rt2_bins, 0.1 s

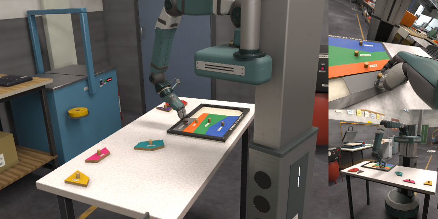R 408 -40 835, -14 -28 -95, -91 41 1, 19, tips 16 24 125, 15 70 125, 6 45 66. Base. Camera -569 985 1369, 70 -64 -32, -69 -72 -5

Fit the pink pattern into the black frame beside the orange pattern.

0 128 128 130 128 128 128 208 128 128 128 128 128 128 128 127 128 128 128 128
